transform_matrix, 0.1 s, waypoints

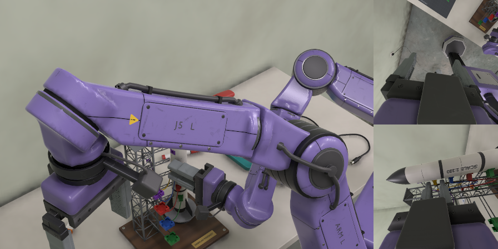R 551 46 216, 100 1 0, 0 0 -100, 22. L 368 470 562, 0 0 -100, 0 -100 0, 94. Camera 11 765 1132, 44 -62 -65, -82 -57 -1
right matrix: 0.005 0.002 1.000 0.551 -1.000 0.004 0.005 0.046 -0.004 -1.000 0.002 0.216; gripper: 0.022
left matrix: 1.000 -0.001 0.001 0.368 -0.001 -1.000 0.001 0.470 0.001 -0.001 -1.000 0.562; gripper: 0.094

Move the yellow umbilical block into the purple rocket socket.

right matrix: 0.007 -0.003 1.000 0.551 -1.000 -0.002 0.007 0.046 0.002 -1.000 -0.003 0.216; gripper: 0.000
left matrix: 1.000 -0.001 0.001 0.367 -0.001 -1.000 0.000 0.471 0.001 0.000 -1.000 0.562
